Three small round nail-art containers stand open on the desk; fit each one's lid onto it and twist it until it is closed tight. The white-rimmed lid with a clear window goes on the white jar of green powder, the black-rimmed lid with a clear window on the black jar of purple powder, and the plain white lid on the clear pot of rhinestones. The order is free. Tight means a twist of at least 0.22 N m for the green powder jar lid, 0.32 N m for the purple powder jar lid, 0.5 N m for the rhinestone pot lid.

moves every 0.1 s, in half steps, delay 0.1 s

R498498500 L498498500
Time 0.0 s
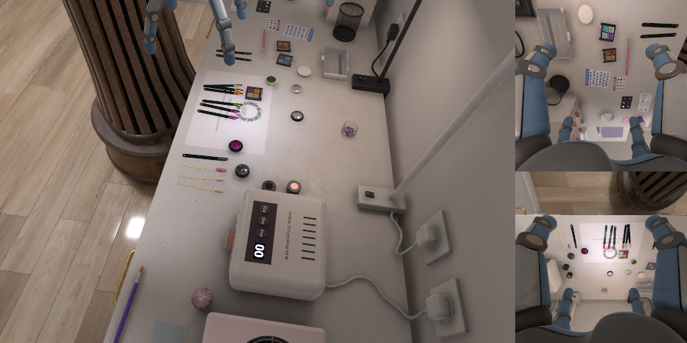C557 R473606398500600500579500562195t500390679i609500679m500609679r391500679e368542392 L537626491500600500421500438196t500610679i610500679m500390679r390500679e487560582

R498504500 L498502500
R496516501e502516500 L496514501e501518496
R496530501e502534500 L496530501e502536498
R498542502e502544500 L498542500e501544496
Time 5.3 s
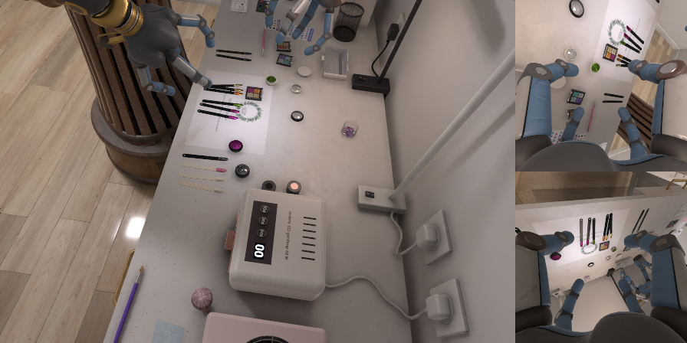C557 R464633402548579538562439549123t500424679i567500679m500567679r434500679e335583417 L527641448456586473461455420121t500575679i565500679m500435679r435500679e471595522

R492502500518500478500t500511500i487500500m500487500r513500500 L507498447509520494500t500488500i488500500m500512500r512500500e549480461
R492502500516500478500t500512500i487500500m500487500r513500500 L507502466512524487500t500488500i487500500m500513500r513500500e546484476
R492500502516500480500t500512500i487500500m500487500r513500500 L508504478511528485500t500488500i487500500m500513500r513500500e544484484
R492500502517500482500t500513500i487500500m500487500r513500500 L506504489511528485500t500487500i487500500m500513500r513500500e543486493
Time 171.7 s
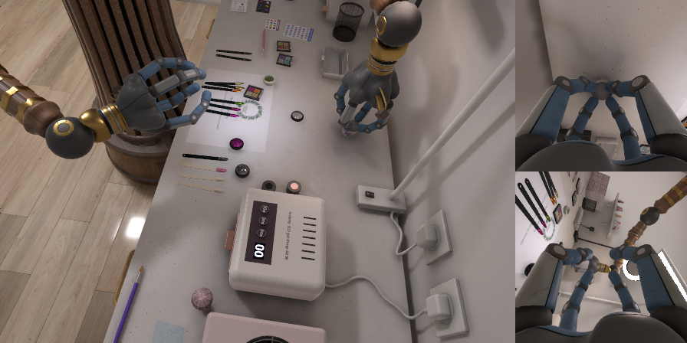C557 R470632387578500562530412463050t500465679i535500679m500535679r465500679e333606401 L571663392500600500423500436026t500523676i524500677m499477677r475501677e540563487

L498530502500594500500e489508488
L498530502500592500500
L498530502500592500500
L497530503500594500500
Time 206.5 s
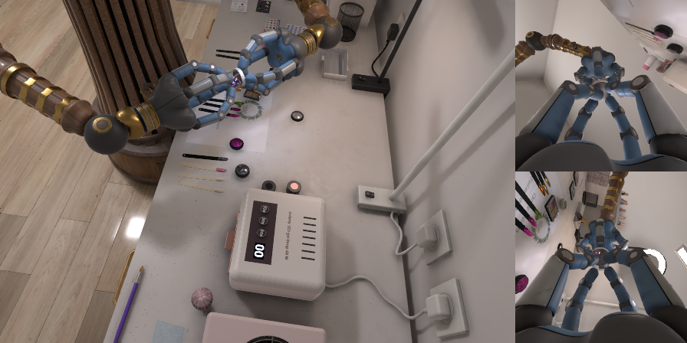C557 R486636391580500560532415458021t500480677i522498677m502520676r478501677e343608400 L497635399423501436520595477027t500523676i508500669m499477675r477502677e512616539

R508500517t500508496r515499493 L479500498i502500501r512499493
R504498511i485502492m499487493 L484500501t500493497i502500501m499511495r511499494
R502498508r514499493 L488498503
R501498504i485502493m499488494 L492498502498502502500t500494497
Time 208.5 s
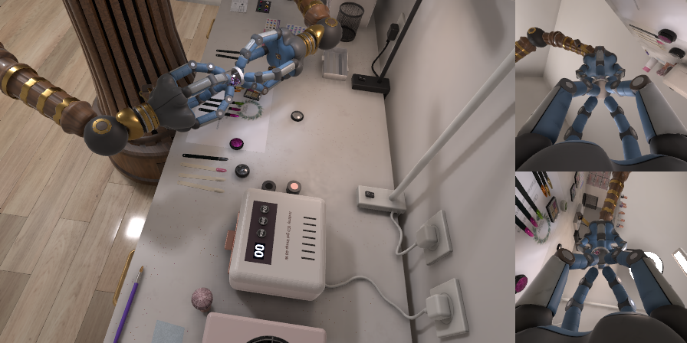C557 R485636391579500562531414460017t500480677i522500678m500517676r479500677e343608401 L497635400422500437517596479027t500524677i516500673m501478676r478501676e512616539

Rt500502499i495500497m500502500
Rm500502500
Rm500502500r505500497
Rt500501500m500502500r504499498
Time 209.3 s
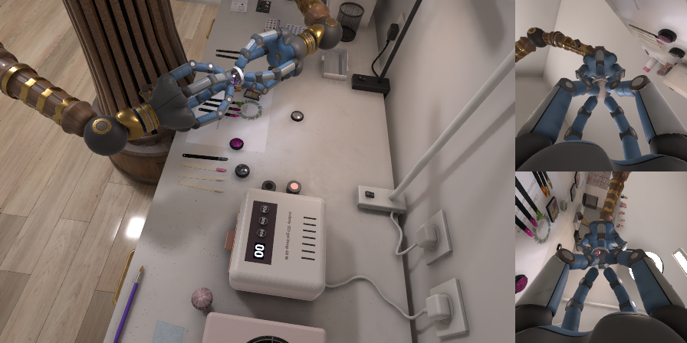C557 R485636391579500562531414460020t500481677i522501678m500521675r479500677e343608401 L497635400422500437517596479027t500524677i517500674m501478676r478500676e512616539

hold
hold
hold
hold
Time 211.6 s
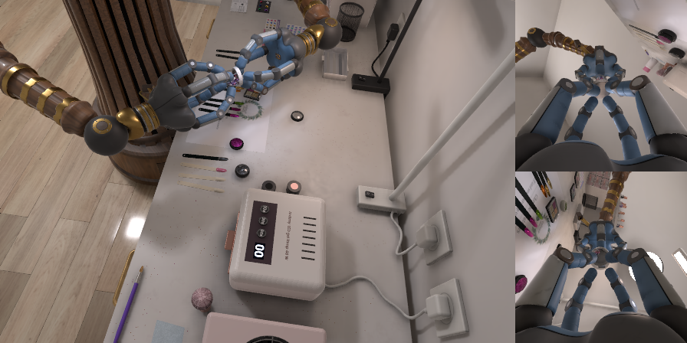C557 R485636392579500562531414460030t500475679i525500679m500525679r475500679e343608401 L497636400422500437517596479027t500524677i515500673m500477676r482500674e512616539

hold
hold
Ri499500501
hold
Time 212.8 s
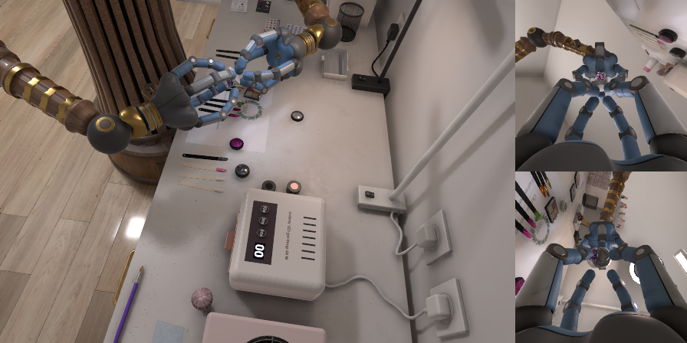C557 R486636393579500562531414460048t500463680i533500679m500531679r469500679e344609401 L497635400422500437517596479020t500521675i516498673m500481674r482500674e512616539

R508496509t500504499 Lt500499500i502503502m500501500r501500500
R506496509t500506499 Lt500501501i504503503m500499501r499500501
Rt500507498 Li506503504
Rt500507498i498500499 Li506503504m500499501
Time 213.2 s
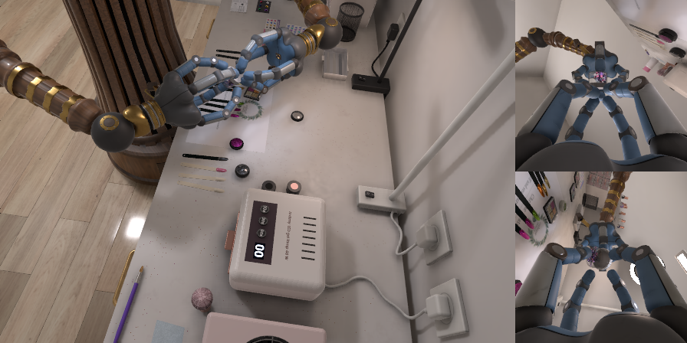C557 R488636394579500562531414460049t500463680i533500679m500531679r469500679e344608401 L497635400422500437517596479019t500519675i513497672m500481674r482500675e512616539

Rt500508498 Lm500499501
R505494503t500505499i497499499m500499500r501500500 Lt500503502i508503505m500498501r498500501
Rt500506497i492499497m500494498r506500498 Li509504506m500497502r497500502
Rt500507497i490499496m500492497r508500497 Lt500504502i510504506m500497502r496500502
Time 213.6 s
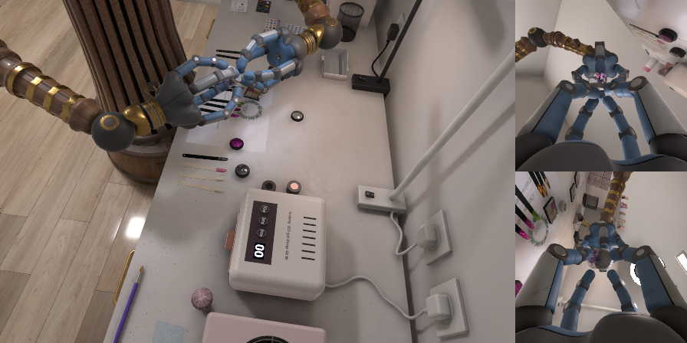C557 R488636394579500562531414461046t500465680i533501679m500531679r469500679e344608400 L497635400422500437517596479021t500520676i513496672m500480676r481500675e512616539

Rm500493497
Lm500498501
Lt500501501i510504506r498500501
Lm500498501
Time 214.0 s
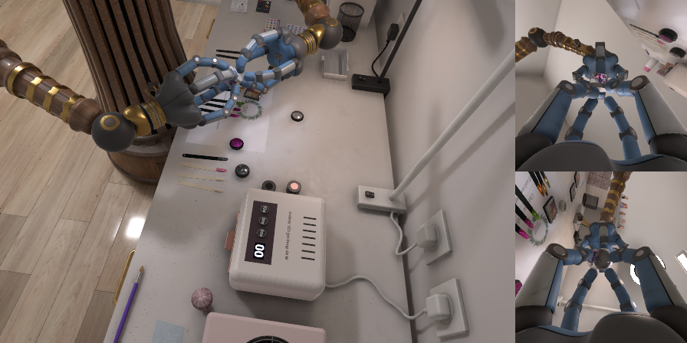C557 R488636394579501562531414461038t500466679i530503678m500523676r476500676e345608400 L497635400422500438517596479027t500524677i513495672m500477677r477500677e512616539

hold
Li510505505
hold
hold
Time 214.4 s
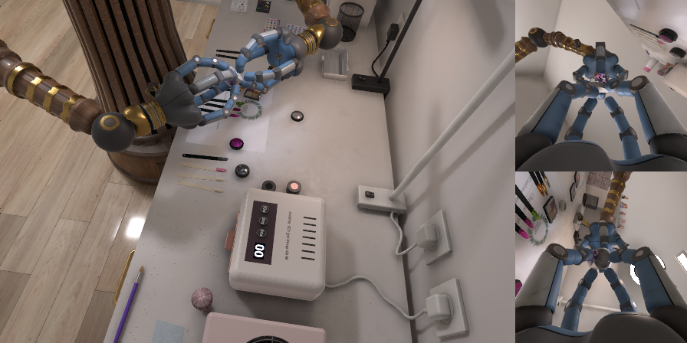C557 R488636394579500562531414461037t500466679i530503678m500523676r477500676e345608400 L497635401422500438517596479029t500524678i514495673m500476678r476500678e512616539

hold
Lm500499500
hold
Lr499500501
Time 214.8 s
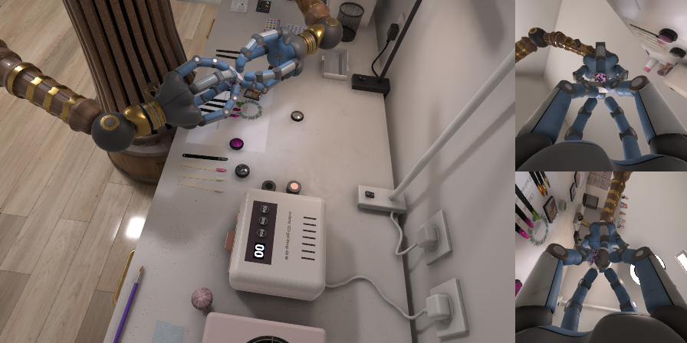C557 R488636394579501562531414461037t500466679i530503678m500523676r477500676e345608400 L497635401422500438517596479030t500525678i515495674m500475678r476500678e512616539

hold
hold
hold
Li509505505
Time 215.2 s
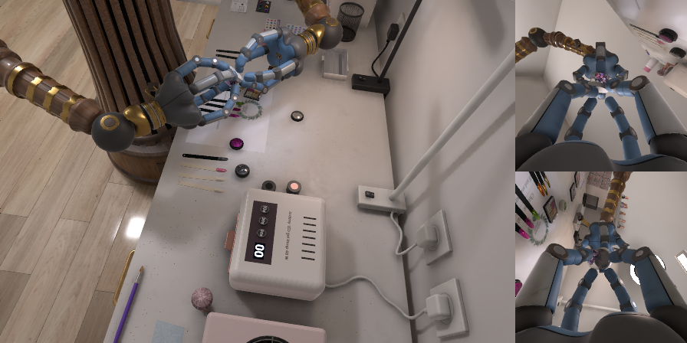C557 R488636394579501562531414461037t500466679i530503678m500523676r477500676e345608400 L497635401422500438517596479030t500525678i515495674m500475678r475500679e512616539

hold
hold
hold
hold
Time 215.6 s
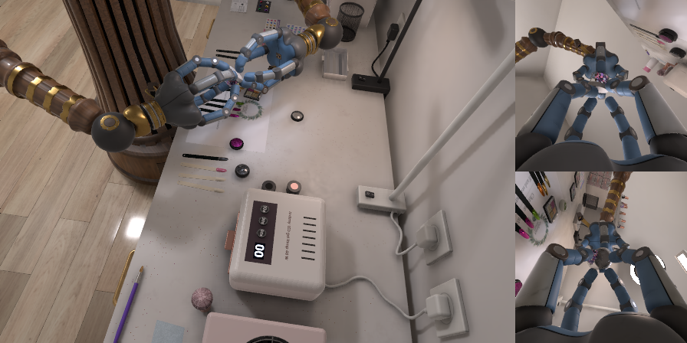C557 R488636394579501562531414461037t500466679i530503678m500523676r477500676e345608400 L497635401422500438517596479031t500525678i516495674m500475678r475500679e512616539

hold
hold
hold
hold
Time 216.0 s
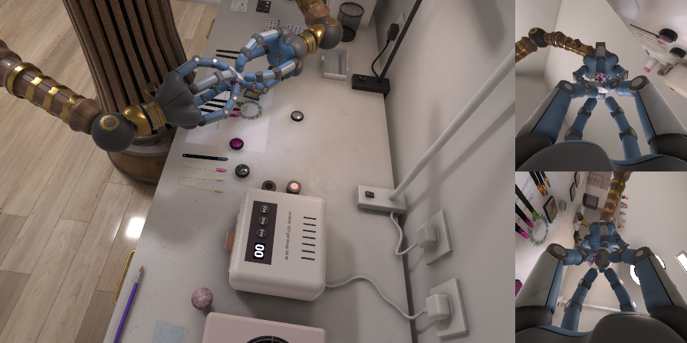C557 R488636394579501562531414461037t500466679i530503678m500523676r477500676e345608400 L497635401422500438517596479031t500525678i516495674m500475678r475500679e512616539

hold
hold
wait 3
Ri494497498
Rt500503499i497498499 L492498500
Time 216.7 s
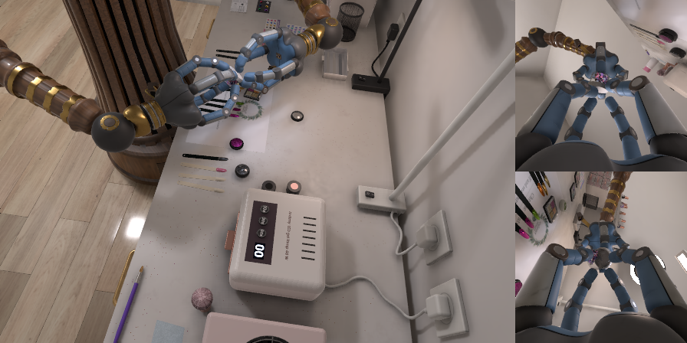C557 R488636394579501562531414461037t500466679i530503678m500523676r477500676e345608400 L497635401422500438517596479031t500525678i516495674m500475678r475500679e512616539

Rt500499500i501500500 L492494500
Rm500501500r499500500 L492490502
Rt500498500i501500500m500502500r498500500 L492486502
R501498506t500497500i501500500m500503500r497500500 L494484501
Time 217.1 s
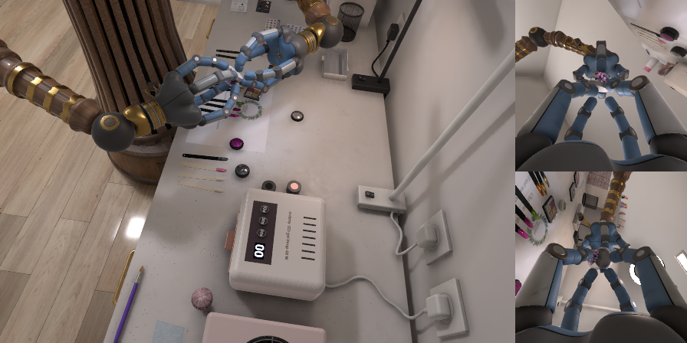C557 R488636394579500562531414460038t500465679i532504678m500523676r477500676e345608400 L497634401422500438517596479031t500525679i517497675m500475678r475500679e512616540

Rm500503500r497500500 L494484501
Ri500500499 L494486501
Rt500501500 L496488499e511492496
Rt500502500i497500499 L495490497e513492493
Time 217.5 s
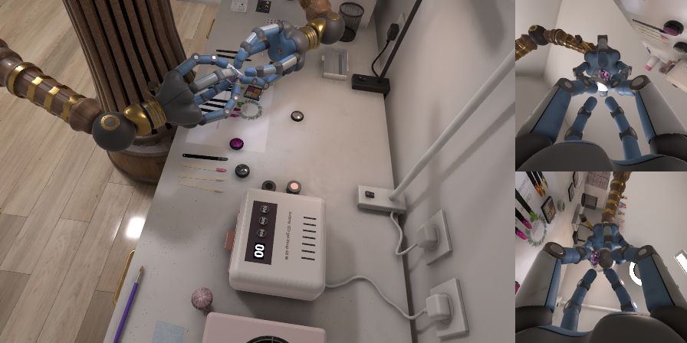C557 R488635394579500562531414460044t500463679i535504678m500526676r474500676e345609401 L497631401422500438517596479033t500527679i521499677m500475678r475500679e513616540

L495494495e506496490
Ri496500499
Ri495500499
L494496501
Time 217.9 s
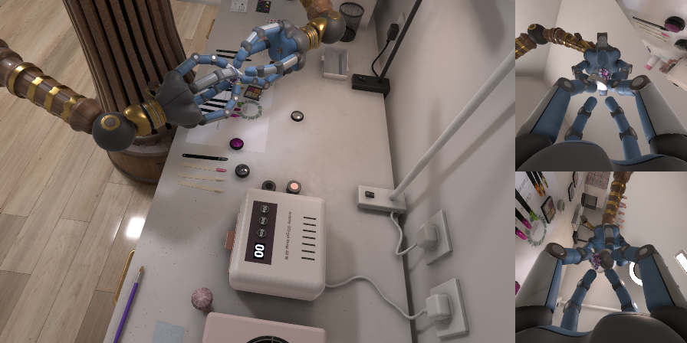C557 R488636394579499562531414460043t500464679i536503678m500527676r473500676e345609401 L497630400422500438517596479033t500527679i522499678m500475678r475500679e514615540

Ri495500499
Rm500499500
Ri495501499
Ri494501499
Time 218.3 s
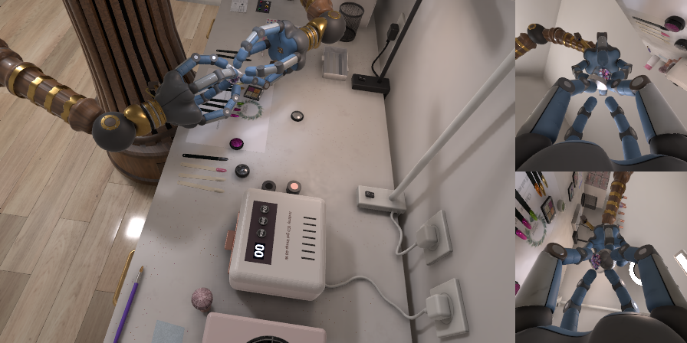C557 R488635394579499562531414460043t500465679i535503678m500527676r473500676e345609401 L497630400422500437517596479033t500527679i523499678m500475678r475500679e514615540

hold
hold
Ri494501498m500498499
hold
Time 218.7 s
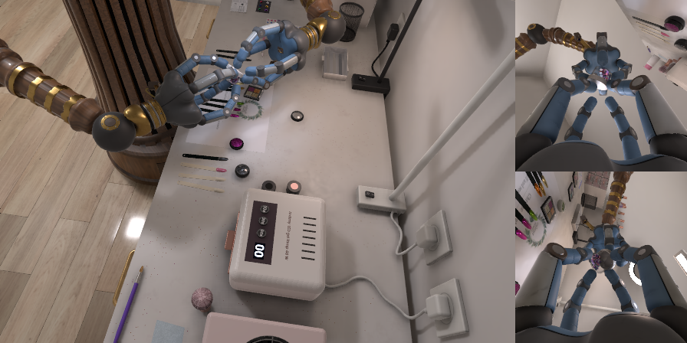C557 R488635394579499562531414460043t500465679i534503679m500527676r473500676e345609401 L498630400422500437517596479033t500527679i523499678m500475678r475500679e514615540

Ri494502498
hold
hold
Ri493502497m501498499
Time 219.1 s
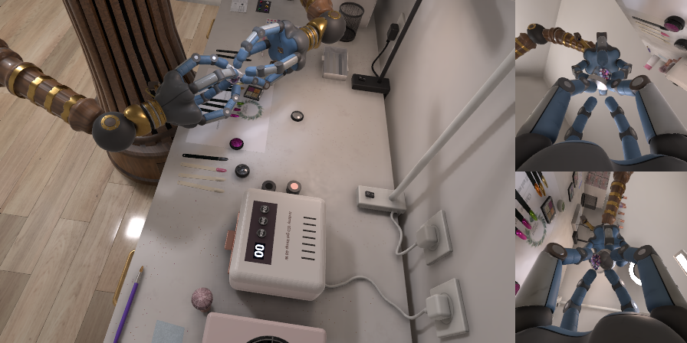C557 R488635394579499562531414460043t500465679i534503678m499527676r473500676e345609401 L498630400422500437518596479033t500527679i523499678m500475678r475500679e514615540

hold
Rm501497499
hold
hold
hold
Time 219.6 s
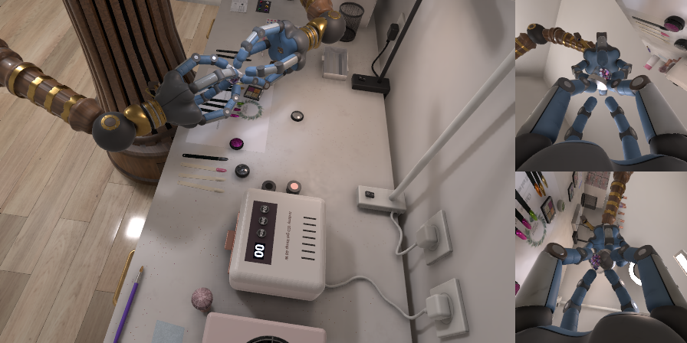C557 R488635394579499562531414460043t500465679i534503678m499527676r473500676e345609401 L497630400422500437518596479033t500527679i523499678m500475678r475500679e514615540

L492496502
L490496502
Ri493503497m502497499 L486494501
Ri492503497 L484494499
L481494498
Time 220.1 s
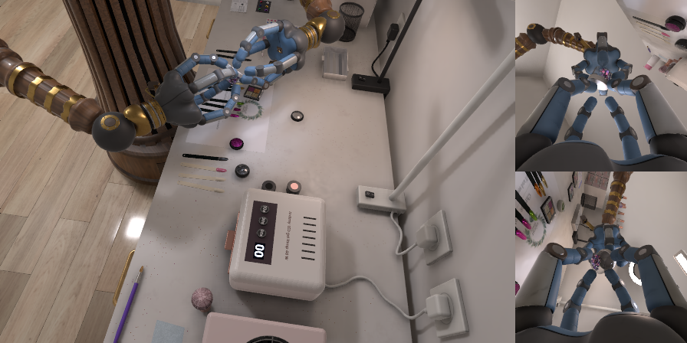C557 R488635394579499562531414460043t500465679i535503678m500527676r473500676e345609401 L497630400422501437518596479034t500528680i523499678m500475678r475500679e514615540

L479494498
Rm501496498 L480494500
Ri490501497 L484494499
hold
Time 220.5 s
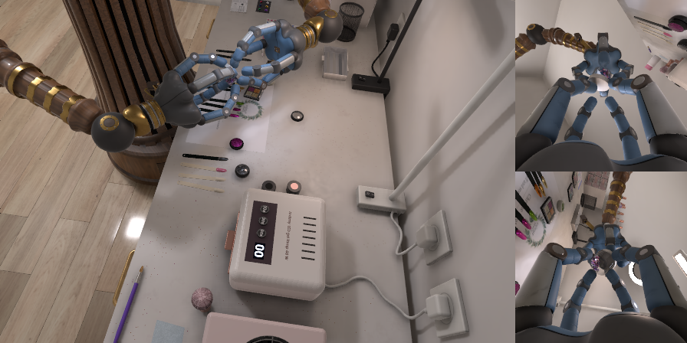C557 R487635394578499562531414460043t500465679i536505678m500527676r473500676e345609401 L495630399422501437518596479037t500531681i522498677m500475678r475500679e513615540

Ri488500497
hold
Ri487500497 L486494501
Ri487500496
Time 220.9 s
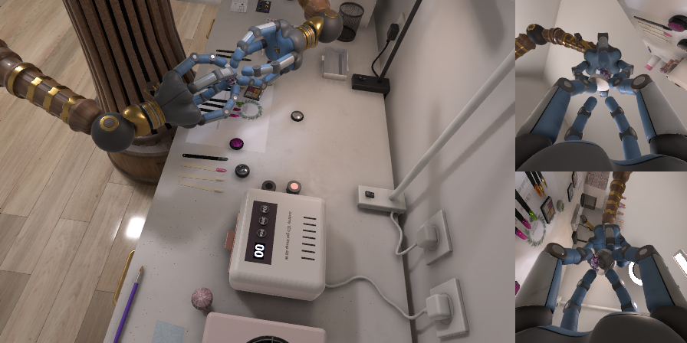C557 R487635394578499562531414460042t500465679i536504678m500526676r473500676e345609401 L495630399422501437518596479038t500532681i522498677m500475678r475500679e513615540

Ri486500496
Rm500497499
hold
Ri485500495
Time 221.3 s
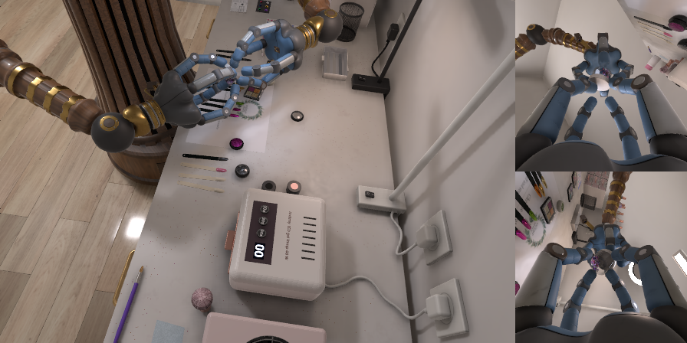C557 R487635394578499562531414460042t500465679i536504679m500526676r473500676e345609401 L495630399422501437518596479038t500532681i522499677m500475678r475500679e513615540

hold
Rm501497500 L488496501
Ri485499494 L490498502
Ri485499494 L492502502
L495506503
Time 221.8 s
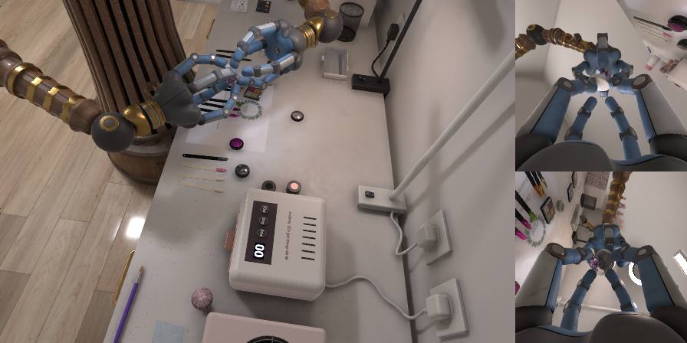C557 R487635394578499562531414460042t500464679i534503678m500526676r473500676e345609401 L495630399422501437518596479038t500532681i522499677m500475678r475500679e513615540

Ri486501495 L495508505
Rm502499499 L497508505
L499508504
Rm502500499 L498510502
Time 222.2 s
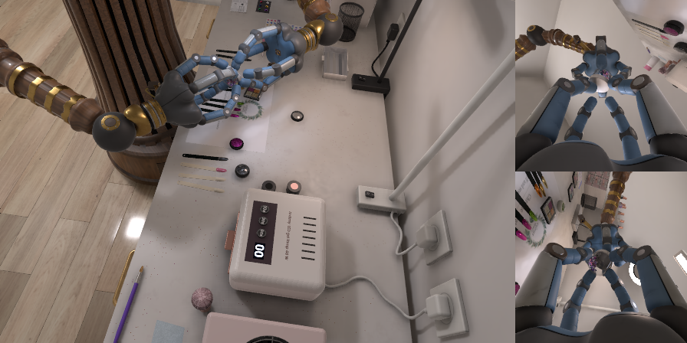C557 R488635394578499562531414460041t500464679i531502677m499525676r472500676e345609401 L496632400422500437518596479036t500530680i522498677m500475678r475500679e513616540

Ri490501496r503500499 L498512500
Ri492501497m500502500r504500498 L498512500
Ri494501498m499502501r506501498 L498512500
Ri496501498 L498510500
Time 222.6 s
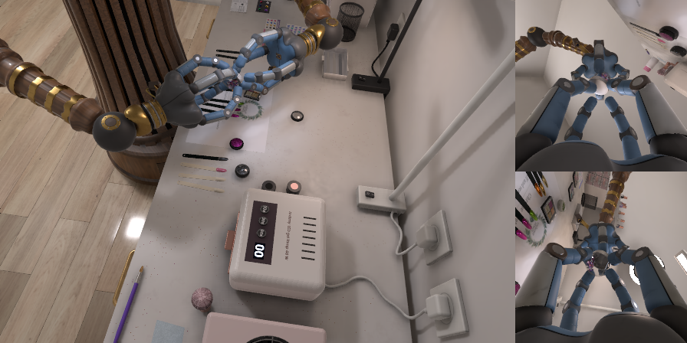C557 R488636394579500562531414460041t500464679i527503676m501525675r469500677e345609401 L497635399422500438517596479033t500527679i522498678m500475678r475500679e512616538

Ri498500499r507501498 L500506502
Ri500500499 L500502502t500501500i502501500
Ri502499500r505499498 Li503501500m500499500r498500500
Ri503499501 Li503501501
